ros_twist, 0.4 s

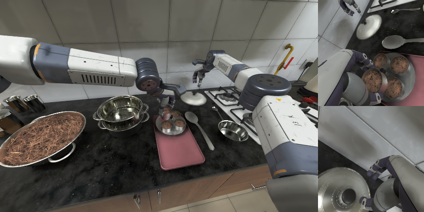R 786 -408 970, -1 0 -100, 100 -3 -1, 48, tips 15 16 124, 24 78 126, 6 79 125, -10 41 66, -21 39 59. L 499 -113 990, -1 0 -100, -74 67 1, 49, tips 15 -13 124, 24 -77 126, 7 -78 125, -10 -42 57, -22 -41 52. Base. Head -10 37. Camera 136 -15 1299, 79 -14 -60, -17 -98 0

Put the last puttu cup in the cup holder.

right_twist: {linear: {x: 0.000, y: 0.000, z: 0.000}, angular: {x: 0.00, y: 0.00, z: 0.00}}
right_gripper: {position: 0.048}
right_thumb: {thumb_x: 0.000, thumb_y: 0.000, thumb_z: 0.000}
right_index: {index_x: 0.000, index_y: 0.000, index_z: 0.000}
right_middle: {middle_x: 0.000, middle_y: 0.000, middle_z: 0.000}
right_ring: {ring_x: 0.000, ring_y: 0.000, ring_z: 0.000}
right_little: {little_x: 0.000, little_y: 0.000, little_z: 0.000}
left_twist: {linear: {x: 0.098, y: -0.004, z: -0.034}, angular: {x: 0.00, y: -0.01, z: 0.11}}
left_gripper: {position: 0.035}
left_thumb: {thumb_x: 0.000, thumb_y: 0.000, thumb_z: 0.000}
left_index: {index_x: 0.000, index_y: 0.000, index_z: 0.000}
left_middle: {middle_x: 0.000, middle_y: 0.000, middle_z: 0.000}
left_ring: {ring_x: 0.000, ring_y: 0.000, ring_z: 0.000}
left_little: {little_x: 0.000, little_y: 0.000, little_z: 0.000}
cmd_vel: {linear: {x: 0.000, y: 0.000}, angular: {z: 0.000}}
head: {pan: 0.00, tilt: 0.00}
